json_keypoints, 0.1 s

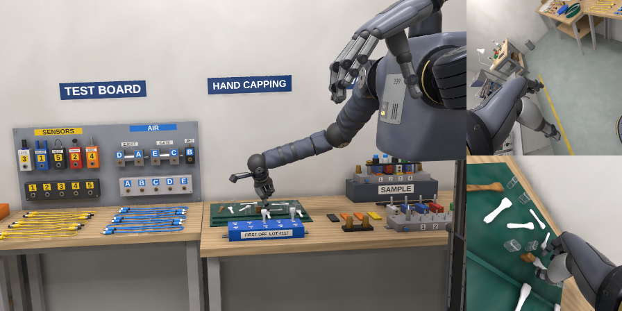R 367 -624 26, -31 -2 -95, 5 -100 0, 18, tips 15 24 125, 15 70 125, 7 44 74, -10 40 66, -21 39 59. L 291 365 485, 0 0 -100, -100 0 0, 96, tips 15 12 123, 21 -106 124, 4 -106 125, -13 -107 122, -28 -104 102. Base. Camera 519 995 505, -2 -99 -17, -100 2 -4
{"right": {"points": [403.7, -621.7, 140.6, 365.9, -605.2, 26.4, 367.9, -642.8, 26.5], "thumb": [15.1, 24.1, 124.7], "index": [15.0, 69.7, 125.2], "middle": [6.6, 43.8, 74.3], "ring": [-9.7, 40.3, 65.9], "little": [-21.1, 38.6, 59.1]}, "left": {"points": [291.4, 365.3, 605.1, 233.4, 365.3, 485.1, 349.4, 365.3, 485.1], "thumb": [15.0, 12.0, 123.1], "index": [21.1, -105.7, 124.2], "middle": [4.0, -106.2, 125.3], "ring": [-12.6, -106.9, 121.5], "little": [-28.2, -104.4, 102.2]}, "base": [0.0, 0.0, 0.000]}

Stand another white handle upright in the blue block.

{"right": {"points": [404.4, -621.0, 130.6, 366.7, -604.4, 16.3, 368.7, -642.4, 16.4], "thumb": [14.8, 23.8, 124.9], "index": [14.7, 69.9, 125.0], "middle": [5.7, 44.2, 74.0], "ring": [-9.7, 40.4, 66.0], "little": [-20.8, 38.6, 59.1]}}
